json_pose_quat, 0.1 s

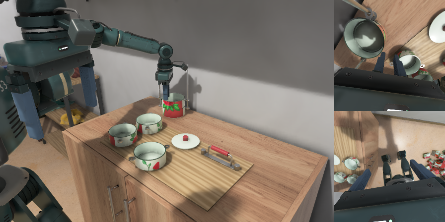R 352 17 383, 0 0 -100, 0 -100 0, 110. L 208 714 130, 0 1 -100, 22 -97 -1, 24. Base. Camera 656 -242 553, -38 82 -43, 91 41 -3
{"right": {"position": [0.352, 0.017, 0.383], "rotation": [0.000, -1.000, 0.000, 0.000], "gripper": 0.110}, "left": {"position": [0.208, 0.714, 0.130], "rotation": [0.007, -0.994, -0.112, 0.001], "gripper": 0.024}, "base": [0.000, 0.000, 0.000]}

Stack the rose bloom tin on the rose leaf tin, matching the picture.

{"left": {"position": [0.199, 0.669, 0.134], "rotation": [0.007, -0.966, -0.258, 0.002]}}
